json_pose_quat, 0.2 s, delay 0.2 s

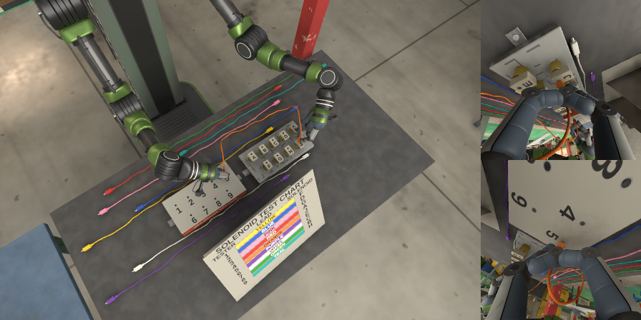R 689 -70 901, 3 49 -87, -78 -54 -32, 0, tips 0 -16 147, 12 -21 98, -12 6 142. L 749 266 911, 2 -47 -88, 85 -46 26, 0, tips 0 13 146, 12 22 98, -12 -7 142. Base. Camera 1035 -244 1979, -30 23 -93, 58 81 1
{"right": {"position": [0.689, -0.070, 0.901], "rotation": [0.233, -0.871, 0.421, 0.098], "gripper": 0.000, "thumb": [0.000, -0.016, 0.147], "index": [0.012, -0.021, 0.098], "middle": [-0.012, 0.006, 0.142]}, "left": {"position": [0.749, 0.266, 0.911], "rotation": [0.217, 0.847, 0.474, -0.109], "gripper": 0.000, "thumb": [0.000, 0.013, 0.146], "index": [0.012, 0.022, 0.098], "middle": [-0.012, -0.007, 0.142]}, "base": [0.000, 0.000, 0.000]}

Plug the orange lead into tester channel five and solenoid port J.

{"right": {"position": [0.686, -0.071, 0.887], "rotation": [0.249, -0.865, 0.421, 0.112], "thumb": [0.000, 0.002, 0.140], "middle": [-0.012, -0.007, 0.135]}, "left": {"position": [0.750, 0.264, 0.898], "rotation": [0.201, 0.850, 0.476, -0.104], "thumb": [0.000, -0.002, 0.140], "index": [0.012, 0.021, 0.097], "middle": [-0.012, 0.010, 0.132]}}
